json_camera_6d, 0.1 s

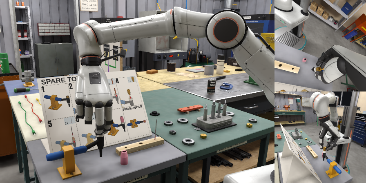R -121 109 832, -10 87 49, 28 49 -82, 21, tips 21 46 177, 34 87 178, 9 88 178, -14 57 94, -30 56 84. Base. Camera 459, 1 -97 -25
{"arm": {"position": [-0.121, 0.109, 0.832], "rotation": [0.955, -0.055, 0.290, 0.278, 0.493, -0.824], "gripper": 0.021, "thumb": [0.021, 0.046, 0.177], "index": [0.034, 0.087, 0.178], "middle": [0.009, 0.088, 0.178], "ring": [-0.014, 0.057, 0.094], "little": [-0.030, 0.056, 0.084]}, "base": [0.000, 0.000, 0.000]}

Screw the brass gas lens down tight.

{"arm": {"position": [-0.121, 0.110, 0.832], "rotation": [0.957, -0.065, 0.284, 0.278, 0.491, -0.825], "gripper": 0.020, "thumb": [0.021, 0.046, 0.177], "index": [0.034, 0.087, 0.178], "middle": [0.009, 0.088, 0.178], "ring": [-0.014, 0.057, 0.094], "little": [-0.030, 0.056, 0.084]}, "base": [0.000, 0.000, 0.000]}
